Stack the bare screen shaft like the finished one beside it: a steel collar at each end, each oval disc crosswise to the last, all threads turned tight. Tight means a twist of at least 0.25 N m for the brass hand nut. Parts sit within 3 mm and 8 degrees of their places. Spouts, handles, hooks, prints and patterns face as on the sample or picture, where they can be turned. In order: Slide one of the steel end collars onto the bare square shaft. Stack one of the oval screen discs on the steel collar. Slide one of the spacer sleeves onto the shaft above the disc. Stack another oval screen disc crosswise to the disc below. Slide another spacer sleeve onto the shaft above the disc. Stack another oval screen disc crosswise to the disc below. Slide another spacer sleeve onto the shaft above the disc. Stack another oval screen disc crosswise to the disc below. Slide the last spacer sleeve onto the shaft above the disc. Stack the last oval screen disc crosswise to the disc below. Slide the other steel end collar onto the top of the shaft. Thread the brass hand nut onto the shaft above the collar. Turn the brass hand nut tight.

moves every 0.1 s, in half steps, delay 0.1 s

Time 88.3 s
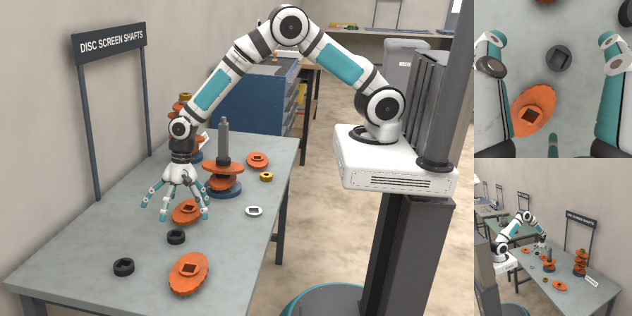C524 R455660507494598480418506557158t500396638i598468639m561584639r439584639l402468638e531526523

R500540503t500503502i498501501m498497502r502498502l501500501
R501532502t500507504i495502503m496494504r504495504l505502503
R503518503t500510506i492503506m494492506r505492506l508503506
R505504506t500511507i490503507m493491507r506491507l510503507
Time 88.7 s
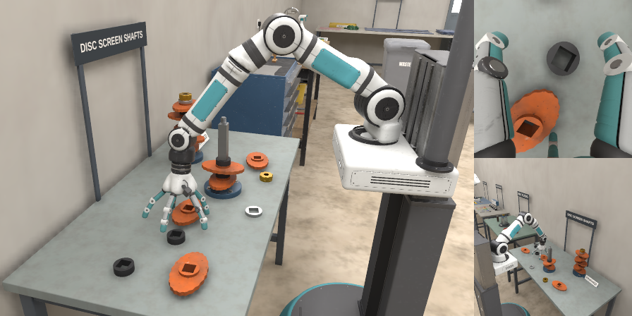C524 R455668507494598480418507557158t500399640i596469639m559582640r441582640l403468639e527531523

R506494511t500509505i490503506m493491505r507490505l510503506
R504492512t500508503i489503504m493491503r500500499l511504504
R505494509t500507501i494502502m497496501l499501500
R503494507t500505500i496501500m498497500
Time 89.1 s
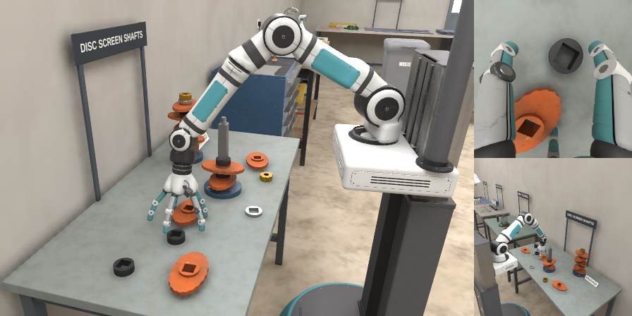C524 R456669509494598480418507557158t500411647i585472646m551571647r448575645l413470645e527531524

Rt500501499i499500500m500499500r498500500l502502501
Rt500500501i487504504m491488504r507488506l519507506
Rt500514504i467511505m479471504r520471509l540513507
Rt500531504i446518499m467455497r533453506l558520501
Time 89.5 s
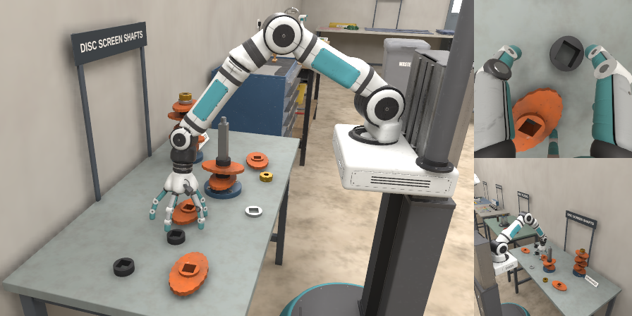C524 R456668509494598480418507557158t500415647i580474648m548566648r445578643l416471646e528530524

Rt500533502i449517494m469457492r532450502l555524496
Rt500518500i472509495m483477494r519458501l537526496
Rt500477495i538488497m522534496r486496496l476511495
Rt500473495i551483499m527545493r479501495l467513494
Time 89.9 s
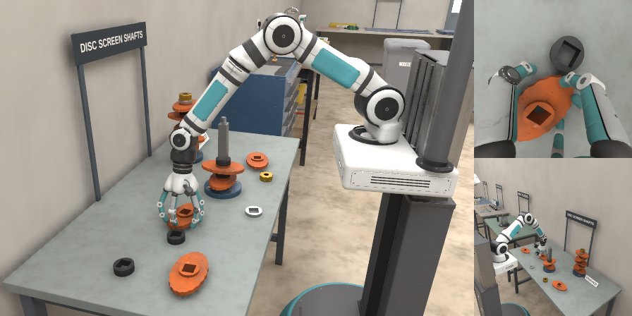C524 R456669509494598480418507557092t500448651i526492647m528529649r473564650l452461649e527531524

Rt500475496i547484498m532552489r475503495l460512492
Ri523492497m513520496r482500497l473509493
Rm500500501r489498499l485508496
Rm494491504r493495500l494509499
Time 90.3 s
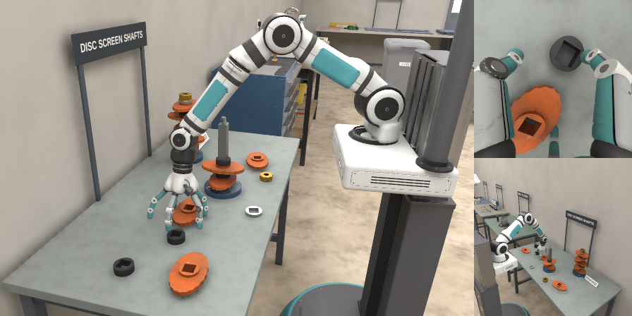C524 R456668509494598480418507557158t500418647i576475647m555577642r449572644l412470642e528531524

R503494500m495493503r496493502l502508502
R504476502501498502500r498492503l507508504
R504452505505494503500r500490503l511509506
R507424512507492505500r502489504l514509507
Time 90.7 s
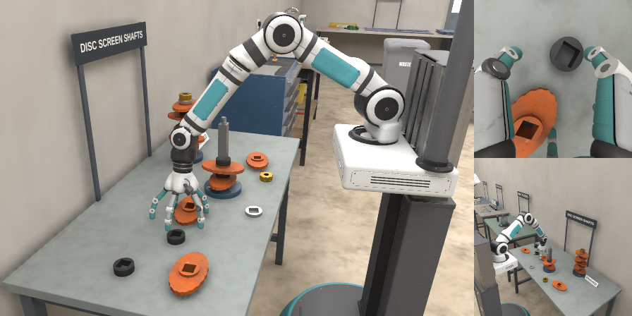C524 R456667509494598480418507557157t500417647i579474647m549568646r444574643l405473639e528529524

R513406520507492505500r503487504l516509507
R517398530508492507500r503486504l516509506
R519400533509492505500r503485504l516510506
R520402535508494504500r502484504l515511505
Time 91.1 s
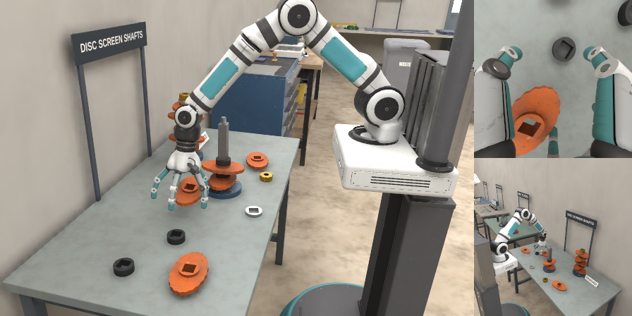C524 R458649513490598484414500552154t500417647i579474647m549567646r448573645l414472644e538517525

R520402535507494502500r502483503l514513504
R523402538506494501500r501482503l513514504
R521404539507494499500r500481503
R523406541506496498500r499481503l511515503
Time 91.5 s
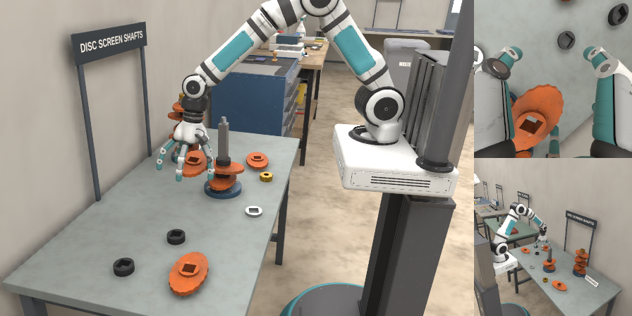C524 R462628521488599488412495548152t500417647i579474647m549567646r452572646l420470646e552505528

R524406542506496498500r499480503l511516503
R526406546505498496500r498480503
R530410547503498495500r498479503l510517503
R538422557499502493500r498478503l510518503
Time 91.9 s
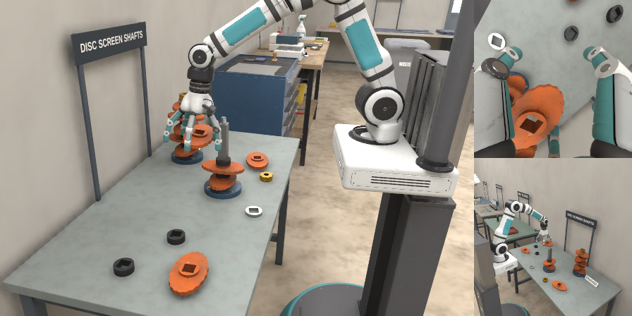C524 R467611529490599491411495545152t500417647i579474647m549567646r453571646l422470646e564498530

R545436566498504491500r498477503
R553458575494508492500r497476503l510519503
R558480579492514493500l510520502
R550496565493514495500r497475503
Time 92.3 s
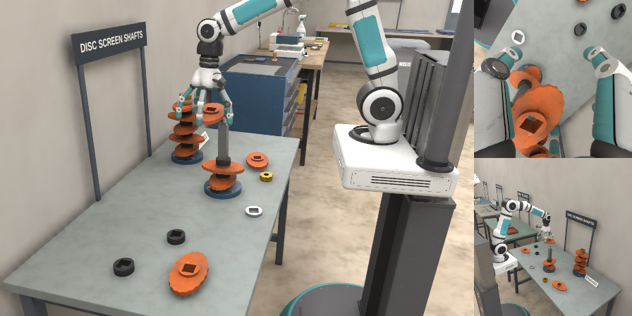C524 R476595543495599489412501548152t500417647i579474647m549567646r453571646l422470646e573494533

R535502544495508497500r497474503l510521502
R518500522499504498500r496473503l509522502
Rr496472503l509523502
R503498500
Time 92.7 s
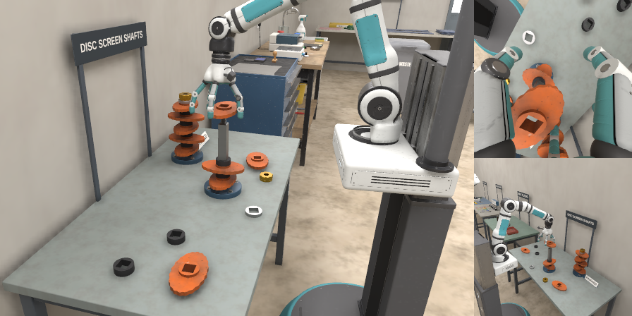C524 R484595553496599484416505553151t500417647i579474647m549567646r453571646l422470646e576493535

Rr495471503l510524503
R503498500500500500500r495471502l510525503
Rr494470502l511526503
R501508502498500501500l512527503
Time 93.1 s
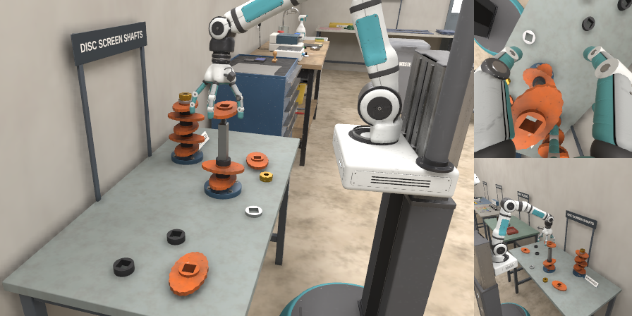C524 R484595553496599485416505554151t500417647i579474647m549567646r453570646l420470646e576493535

R501522504495498504500r494470502l513528503
R501532504495498504500r494469501l514529502
R503534503l514530502
R503534500r494468501l515531502
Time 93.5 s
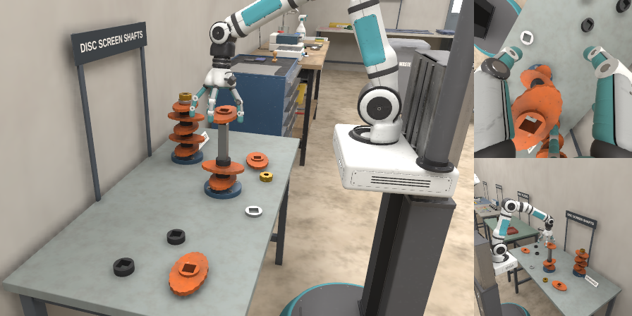C524 R484599553495598482415505553151t500417647i579474647m549567646r452570646l418470645e575494536

R503536500r494467501l515531502
R500548500507500499500r494466501l516532502
R502564499516500497500r493465502l516532502
R502578496526500494500r493465501l517533502
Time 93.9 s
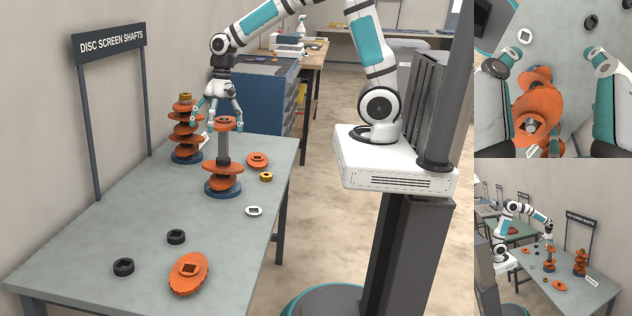C524 R484609553494598483415504553151t500417647i579474647m549567646r452570646l419471646e571495537

R501582494531500493500r493464501
R500582497522500495500r493463501l517534501
R503580500r493462501l518535501
R504568502
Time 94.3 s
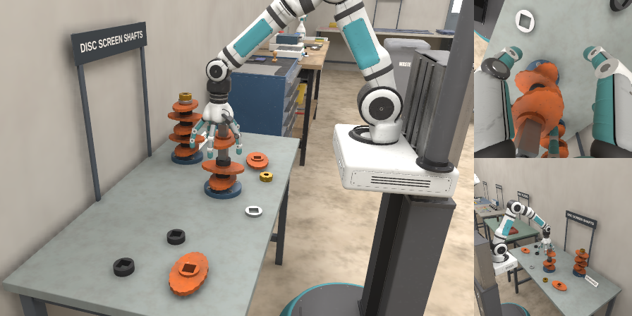C524 R483626553499600501415499553152t500417647i579474647m549567646r452571646l419471646e562499536

R504552502r493461501l518536501
R501532502r493460501
R501518502r493459501l519537501
R501506502r492458501l519538500
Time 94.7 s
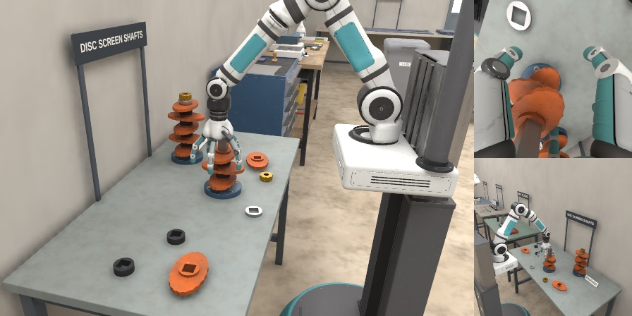C524 R484639553499600501415499553152t500417647i579474647m549567646r452571646l419471646e555504537

Rl519539500
Rr492457500l520539500
Rr492456500l520540500
Rt500498500i502500500m501501500r499497501l500503501
Rt500495500i505499500m503504500r496500501l497503501
Rt500492499i508498499m505507499r493502500l493502500
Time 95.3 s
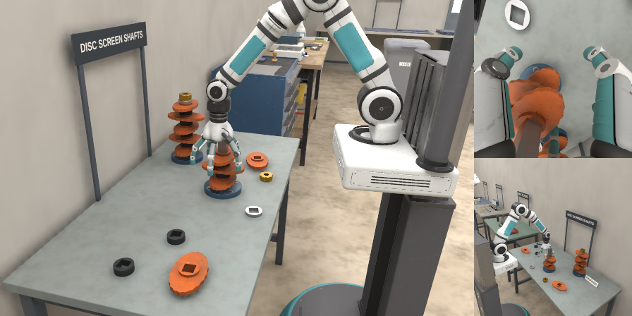C524 R484640553499600501415498553153t500417647i579474647m549567646r452571646l419471646e554504537

Rt500490497i509497497m506508497r491504498l490502498
Rt500489495i510497495m506508496r489507495l487501495
Rt500489494i511496494m506509494r488509492l485499492
Rt500489493i511496492m507509493r490511490l486497490
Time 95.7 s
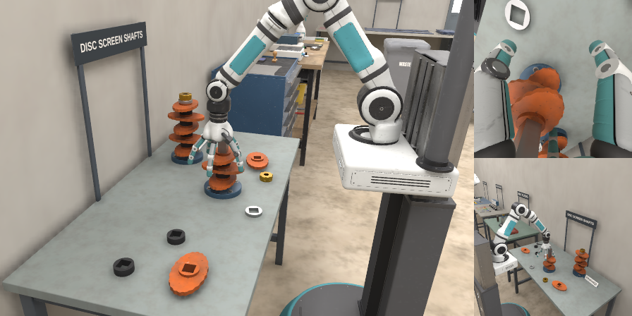C524 R484640553499600501415498553158t500406644i589471644m555576644r443577644l409471644e554504537

Rt500489492i511496492m507510492r495509492l490496492
Rt500489491i512496491m508510491r497509493l492495493
Rt500489490i513496491m508511491r496509493l492495493
Rt500491492i511497493m507509493r496507494l492496494
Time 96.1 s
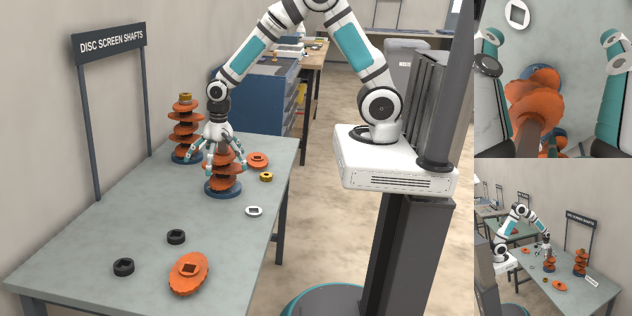C524 R484640553499600502415498553158t500392635i602467636m563587636r435588634l395467634e554504537

hold
R503498500t500501501i498501501m499499501r501499501l502501501
R501490489501494502500t500505504i495501503m496495503r503496503l505502503
R498478476504486502500t500505505i495501503r504495503l505502503
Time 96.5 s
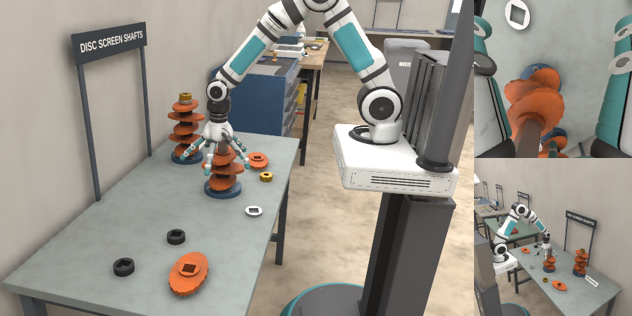C524 R484640553499600502415498553158t500384628i612464629m569595629r432593630l388464629e554504537

R498470463504476502500t500505504i495502503m498497502r503495503l505502503
R498466453504468505500t500501501i497501502m499498502r501498502l503501502
R498470450505466506500t500511506i483505509m490486509r509487508l517505509
R500476452505466506500t500502502i498500501m498498501r502498502l502501501
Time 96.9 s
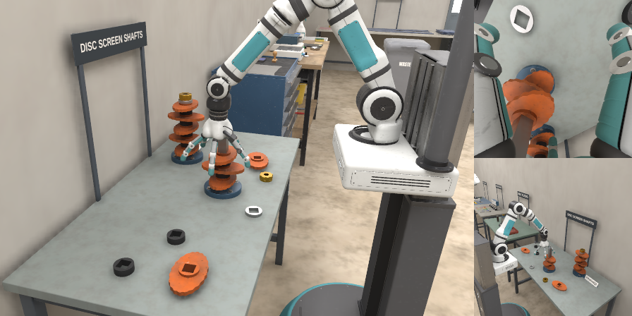C524 R483634545496600504408495538158t500390633i605466633m565590633r436588634l395466634e558501533

R498484456504464505500t500504504i497501502m498498502r503496503l503501502
R496490460504464505500t500504504i499500502m500500501r502498503l501500502
R491496463505466506500t500509506i494502505m496494505r505494505l506502505
R488500466505466506500t500511507i491503507m494491507r506492507l510503507
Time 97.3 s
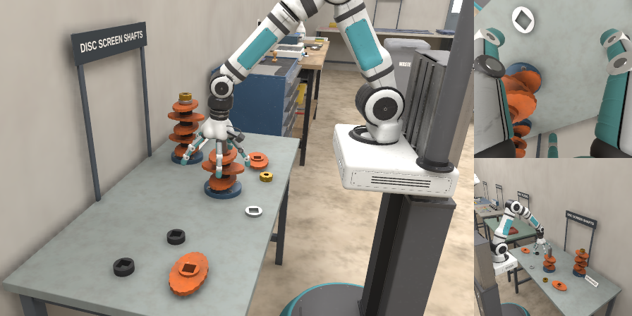C524 R482631536491599506401490512158t500395637i599467637m562585637r440583639l401468637e562499529

R485502468505464506500t500511507i489504507m493490507r506491506l511504507
R483506470505464506500t500509505i488504505m493491505r506492504l511504505
R480510472508466507500t500508503i488504503m494491503r506491502l511503503
R479512474508466507500t500507501i490503502m495493502r506492501l509503501
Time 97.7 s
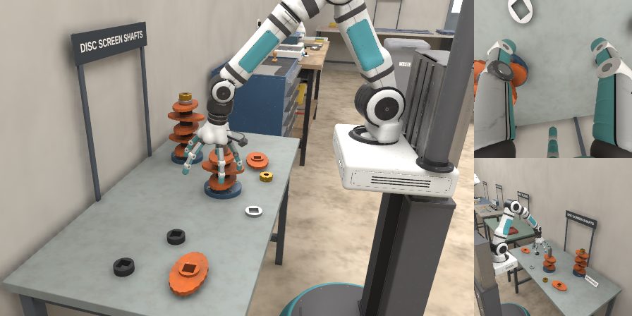C524 R479631529485599507402486489158t500407645i590471644m555576644r446575645l411471644e561499526

R479512474507464505500t500505500i492503501m495493501r506492500l509503500
R480514475507464505500t500504500i491503500m494492500r506492500l509503500
R477514475508466507500t500505500i490503500m493491500r506491500l510503500
R477516475508466507500t500507500i489504500m493491500r506492500l510503500
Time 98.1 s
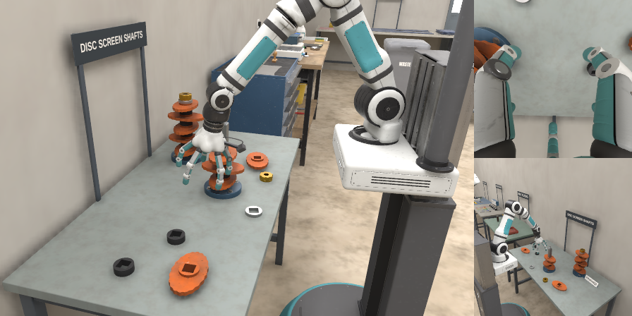C524 R473635522479597508410484460145t500416647i576475647m547565647r454563647l425476646e558501523

R477516475509466505500t500509500i495502500m497496500r503496500l505502500
R477516475509466505500t500510500i495502500m497496500r502497500l505502500
R479516474508466504500t500509500m498497500l503501500
R477516475508466504500t500510501i480506500m487483500r513483499l521507500
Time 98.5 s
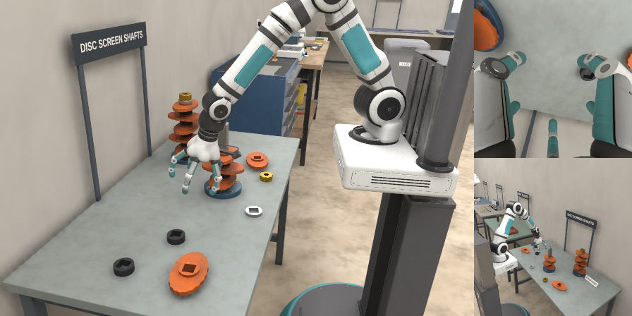C524 R468638517474596509422484440128t500425647i567478647m542558647r459556647l433478646e553504520

R476518473511466504500t500497500i499500500m499499500r501500500l501500500
R476518473511466504500t500498500m501502500
R474518474511466504500t500502499i506498500m504505500r495506500l493498500
R476520476511466504500t500503500i504499500m502503500r497503500l496498500
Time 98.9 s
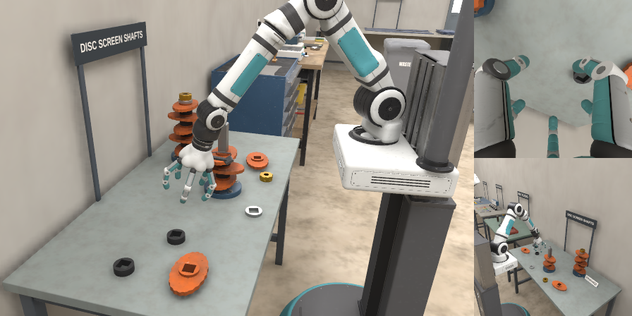C524 R461643510469595508443488419116t500429647i560480647m537552647r463551647l440481647e549508517

R474518474512466506500t500502500m501501500l498499500
R477518475512466506500
R474518474513466503500
R474520474513466503500
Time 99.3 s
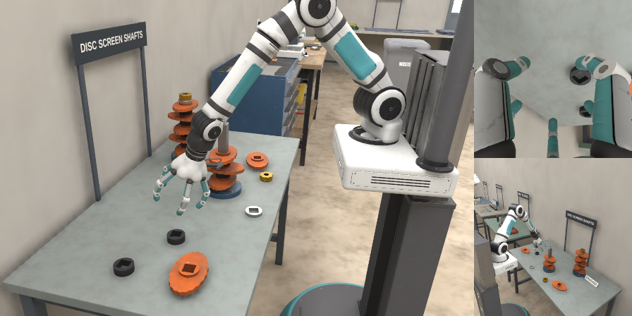C524 R455647504464593508466495406118t500432647i564479647m539554647r461554647l436479647e544512514

R474520474514466504500
R474518474514468504500
R473518473514468504500
R474518474514468504500
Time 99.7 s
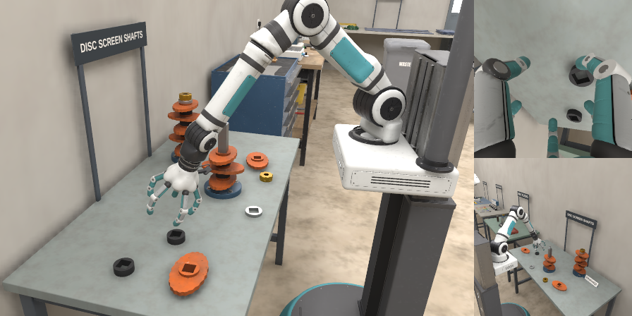C524 R449652499460591508491505401118t500433647i564479647m539554647r461554647l436479647e539518510

R481514479511474501500
R487508487507482502500
R493504495504490502500
R499500498
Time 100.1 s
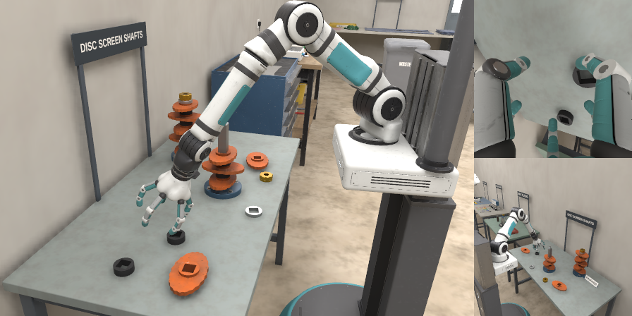C524 R444656494457590508510513401118t500433647i564479647m539554647r461554647l436479647e536522508

hold
hold
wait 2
R503512503
R504526505498500501500
